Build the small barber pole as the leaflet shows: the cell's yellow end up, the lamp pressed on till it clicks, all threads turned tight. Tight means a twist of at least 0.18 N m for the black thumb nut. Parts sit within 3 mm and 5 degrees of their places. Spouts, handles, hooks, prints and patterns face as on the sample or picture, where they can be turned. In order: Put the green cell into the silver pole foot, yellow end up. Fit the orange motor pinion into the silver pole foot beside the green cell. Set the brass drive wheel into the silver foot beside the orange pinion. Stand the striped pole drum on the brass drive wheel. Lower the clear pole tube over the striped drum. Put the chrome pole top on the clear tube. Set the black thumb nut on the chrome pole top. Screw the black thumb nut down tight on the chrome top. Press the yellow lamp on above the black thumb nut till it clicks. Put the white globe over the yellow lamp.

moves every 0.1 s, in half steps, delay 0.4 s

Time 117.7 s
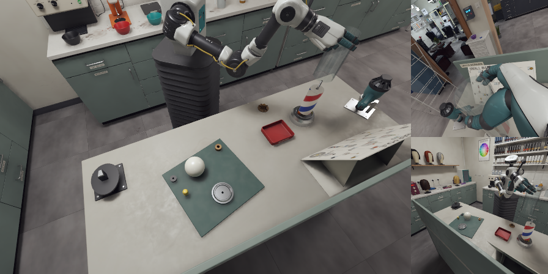C556 R616593413577551538544500410071t515506624i524591625m507592625r490543556l478542551e534636445

hold
hold
hold
hold
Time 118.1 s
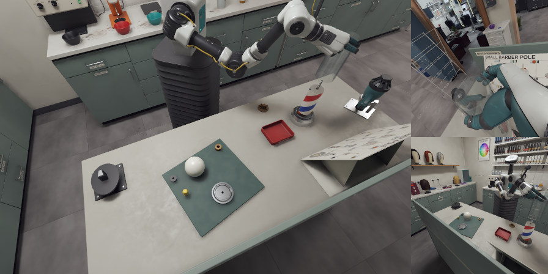C556 R624603421570550551558501419071t516505625i524591625m506592625r490543556l478542551e533641447

hold
hold
hold
Rt500519499
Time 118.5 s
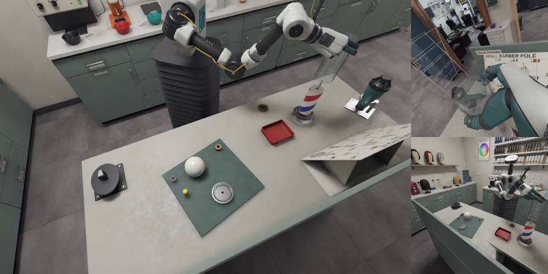C556 R623604421570550551559501419071t516505625i524591625m506592625r490543556l478542551e533642447

hold
hold
R496524505497500501500
R495550509
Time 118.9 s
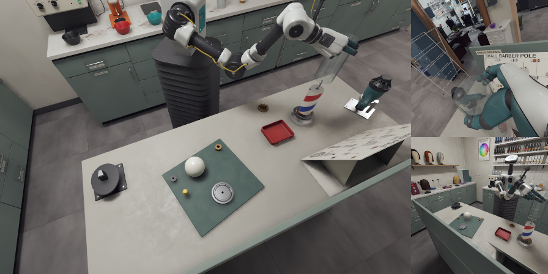C556 R623604421570550551559501419071t516505625i524591625m506592625r490543556l478542551e532642447

R495572509
R498570506
R499574504
R499574502
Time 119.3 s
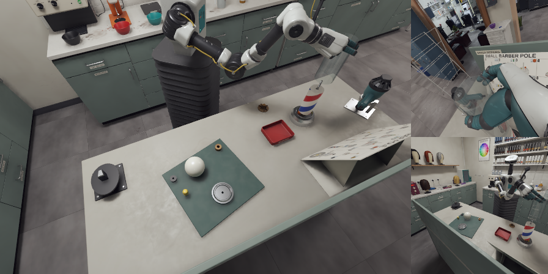C556 R623605421570551551559500419071t515506624i524591625m506592625r490543556l478542551e532643447

R497576501
R497574501
R499572504
R499574504
